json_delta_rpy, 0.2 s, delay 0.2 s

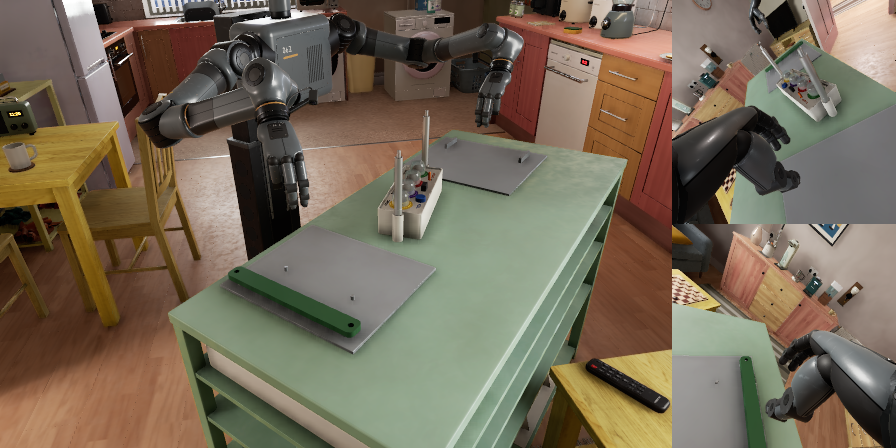R 561 -507 1116, 8 -3 -100, 79 -61 8, 56, tips 17 11 123, 27 83 125, 6 83 125, -13 40 66. L 595 265 1051, 0 0 -100, -17 98 0, 43, tips 16 -17 124, 26 -76 125, 6 -76 124, -13 -40 66. Base. Camera 1159 -1085 1512, -57 66 -49, 77 63 -5

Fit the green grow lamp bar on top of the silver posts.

{"right": {"position": {"x": -0.8, "y": -7.0, "z": -2.7}, "rotation": {"roll": 0.7, "pitch": 0.9, "yaw": -8.5}}}
